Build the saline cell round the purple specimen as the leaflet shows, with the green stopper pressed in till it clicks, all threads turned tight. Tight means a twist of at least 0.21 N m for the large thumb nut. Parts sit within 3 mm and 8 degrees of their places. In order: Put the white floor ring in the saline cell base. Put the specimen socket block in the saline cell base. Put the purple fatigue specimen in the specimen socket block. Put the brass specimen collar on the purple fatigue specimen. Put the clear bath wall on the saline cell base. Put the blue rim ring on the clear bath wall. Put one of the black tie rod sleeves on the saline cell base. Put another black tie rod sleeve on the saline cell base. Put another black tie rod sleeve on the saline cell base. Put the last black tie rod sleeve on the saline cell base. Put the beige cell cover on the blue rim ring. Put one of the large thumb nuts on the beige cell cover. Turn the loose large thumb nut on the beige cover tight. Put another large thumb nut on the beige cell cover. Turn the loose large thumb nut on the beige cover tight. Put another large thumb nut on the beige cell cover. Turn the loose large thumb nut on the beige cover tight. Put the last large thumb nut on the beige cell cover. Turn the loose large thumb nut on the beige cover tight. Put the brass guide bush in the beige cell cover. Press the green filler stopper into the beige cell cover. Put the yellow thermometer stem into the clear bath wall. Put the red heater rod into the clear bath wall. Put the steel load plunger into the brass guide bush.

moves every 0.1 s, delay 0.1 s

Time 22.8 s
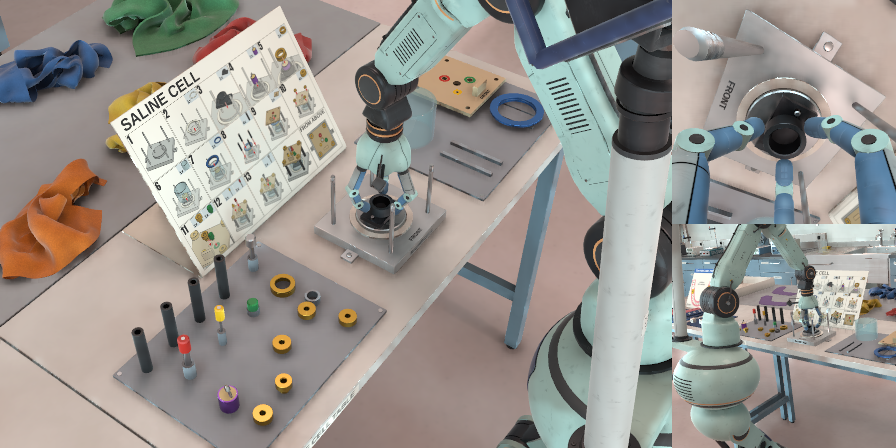C545 R517760530500600500421500561050t500467647i528517646m470517647e556631487

R497463495
R491461485
R485463474
R478471464
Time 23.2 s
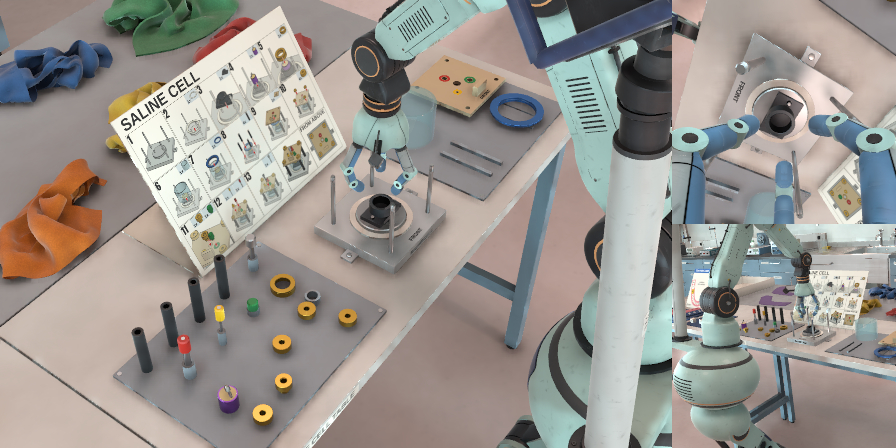C545 R513744523500600500421500561053t500466647i530517646m470517647e562624478

R473481458
R471490454
R471496453
R470501452
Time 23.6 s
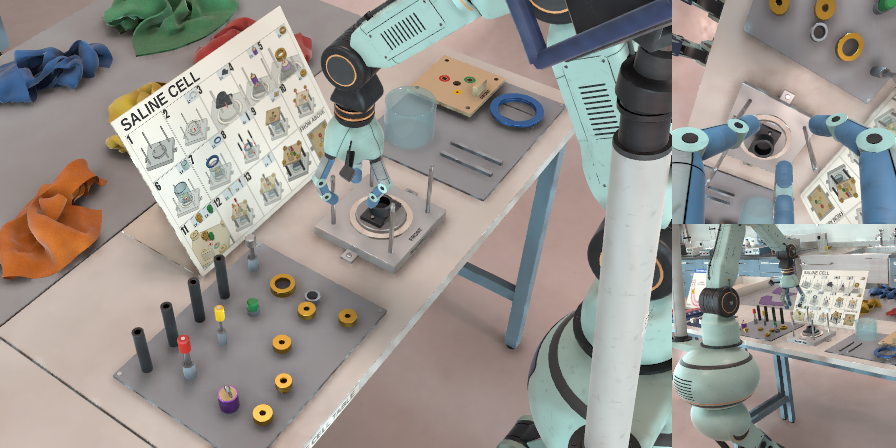C545 R501739504500600500421500561053t500466647i530517646m470517647e561622470

R470504452499499500500
R471506454
R471507454
R471509454
